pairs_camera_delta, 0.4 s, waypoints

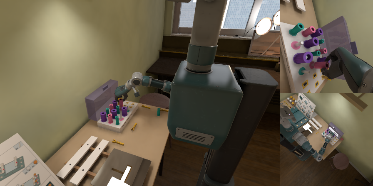R -135 53 1055, -10 60 79, -97 11 -20, 13, tips 15 27 124, 16 65 125, 7 45 63, -10 43 56, -22 42 51. Base. Camera 687, -1 -87 -49

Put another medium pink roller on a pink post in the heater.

position x=+0 y=+23 z=+13 rotation rx=+0.1 ry=+0.0 rz=+0.0 grip=+3 thumb thumb_x=+0 thumb_y=-2 thumb_z=+0 index index_x=+0 index_y=+2 index_z=+0 middle middle_x=+0 middle_y=+0 middle_z=+1 ring ring_x=+0 ring_y=+0 ring_z=+0 little little_x=+1 little_y=+0 little_z=+0 | base forward=+0 left=+0 turn_left=+0.0
